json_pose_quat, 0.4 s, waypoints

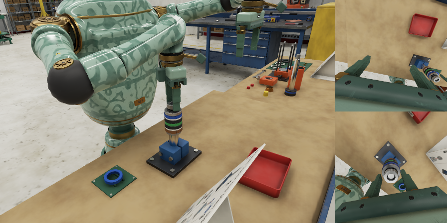R 385 -75 214, 1 -1 -100, 84 -54 1, 52. L 486 210 332, 0 0 -100, 0 -100 0, 110. Base. Camera 787 -565 510, -58 67 -46, 77 64 -4
{"right": {"position": [0.385, -0.075, 0.214], "rotation": [0.005, 0.877, 0.480, 0.000], "gripper": 0.052}, "left": {"position": [0.486, 0.210, 0.332], "rotation": [0.000, 1.000, 0.001, 0.000], "gripper": 0.110}, "base": [0.000, 0.000, 0.000]}

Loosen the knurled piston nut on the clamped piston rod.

{"right": {"position": [0.386, -0.075, 0.215], "rotation": [0.004, 0.780, 0.626, 0.000], "gripper": 0.003}}
